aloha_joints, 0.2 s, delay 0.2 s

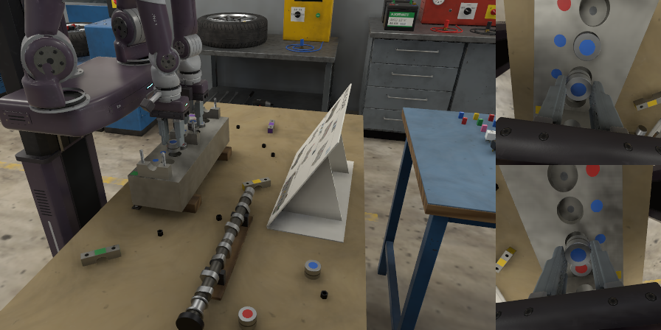R joints -40 13 37 122 -1 8 -49, 253 -27 162, 0 0 -100, -100 0 0, 33. L joints -19 6 44 128 0 2 -72, 253 124 161, 0 0 -100, 100 -1 0, 33. Torso joints 798. Base. Camera 686 -913 627, -21 84 -49, 97 24 0
[-0.328, 0.109, 0.766, 2.235, 0.008, 0.035, -1.256, 0.35, -0.700, 0.232, 0.653, 2.123, -0.014, 0.135, -0.857, 0.36, 0.798, 0.000, 0.000, 0.000]

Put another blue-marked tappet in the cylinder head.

[-0.326, 0.087, 0.799, 2.216, 0.018, 0.040, -1.268, 0.25, -0.699, 0.258, 0.625, 2.141, -0.004, 0.116, -0.868, 0.00, 0.798, 0.000, 0.000, 0.000]
